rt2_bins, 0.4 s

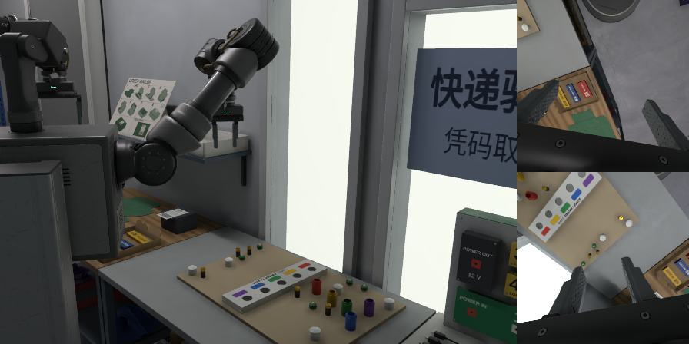R 414 -467 468, 0 0 -100, 0 100 0, 49. L 456 27 541, 0 0 -100, 0 100 0, 110. Base. Camera -972 -304 737, 95 -19 -25, -19 -98 0

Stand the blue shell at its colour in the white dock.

0 79 89 81 128 128 128 152 128 128 128 128 128 128 0 128 128 128
